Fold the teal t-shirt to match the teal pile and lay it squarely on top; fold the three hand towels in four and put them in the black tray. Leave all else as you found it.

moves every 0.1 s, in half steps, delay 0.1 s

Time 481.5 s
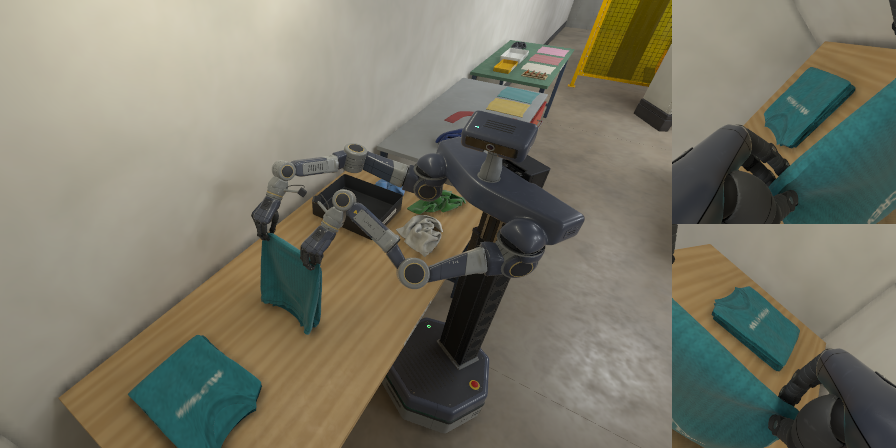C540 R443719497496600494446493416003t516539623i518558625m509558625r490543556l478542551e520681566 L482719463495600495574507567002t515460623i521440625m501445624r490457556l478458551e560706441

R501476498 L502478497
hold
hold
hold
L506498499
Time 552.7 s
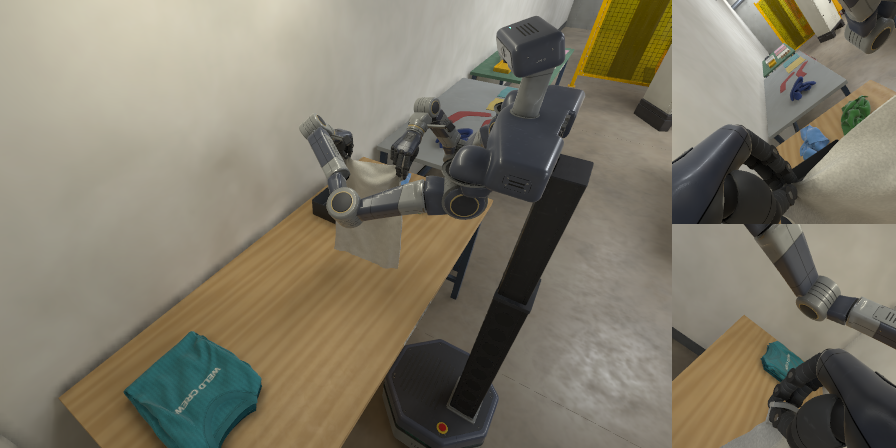C540 R558669516486597478446474420000t519546622i525556625m506554624r490543556l478542551e622683575 L511669547515596522446526420000t517455622i521443626m504447624r490457556l478458551e511654449

hold
hold
hold
hold
hold
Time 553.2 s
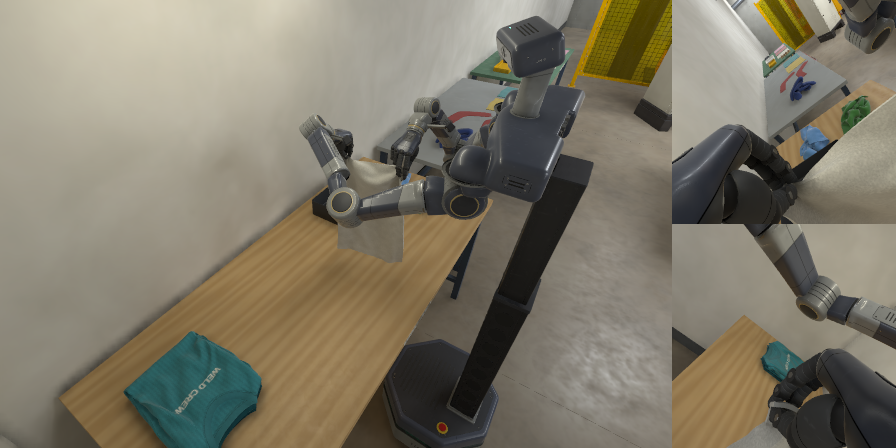C540 R558669516486597478446474420000t519546622i525556625m506554624r490543556l478542551e622683575 L511669547515596522446526420000t517455622i521443626m504447624r490457556l478458551e511654449

hold
hold
hold
hold
hold
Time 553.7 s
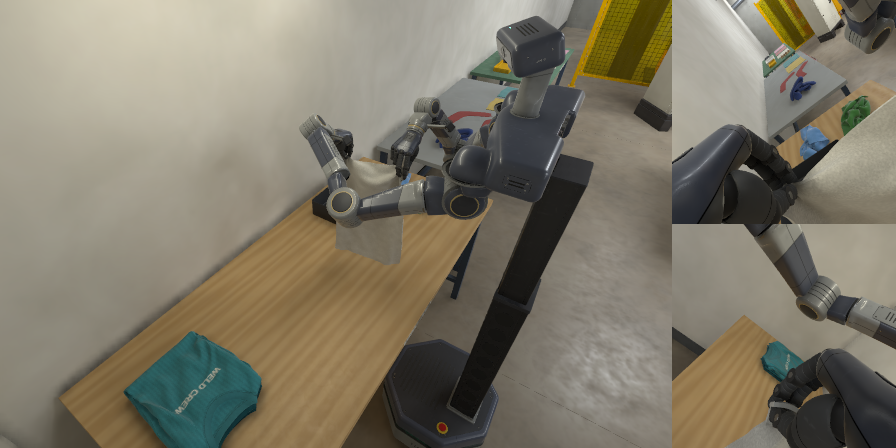C540 R558669516486597478446474420000t519546622i525556625m506554624r490543556l478542551e622683575 L511669547515596522446526420000t517455622i521443626m504447624r490457556l478458551e511654449

hold
hold
hold
hold
hold
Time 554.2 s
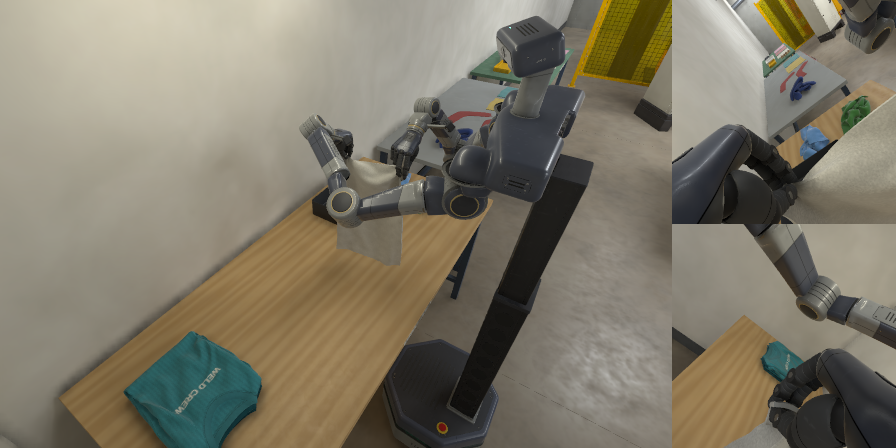C540 R558669516486597478446474420000t519546622i525556625m506554624r490543556l478542551e622683575 L511669547515596522446526420000t517455622i521443626m504447624r490457556l478458551e511654449

hold
hold
R507514488503500500500 L503518492498500503500
R513530477505500496500 L505538486495500504500
R511536468506500495500 L504546481494500505500
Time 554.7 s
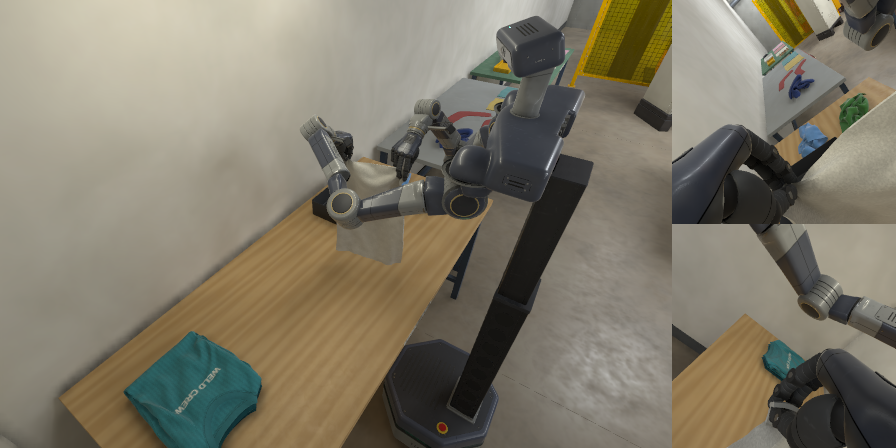C540 R559671515486597480446476420000t519546622i525556625m506554624r490543556l478542551e622684575 L511672546513597520446524419000t517455622i521443626m504447624r490457556l478458551e511654449

R508536466508500496500 L500546477492502507500
R502538464508500496500 L496546472491502506500
R495538464508500496500 L494544468492500504500
R488538456508500496500 L488540463494500505500e501510473
R480536450505500496500 L481538453494500505500
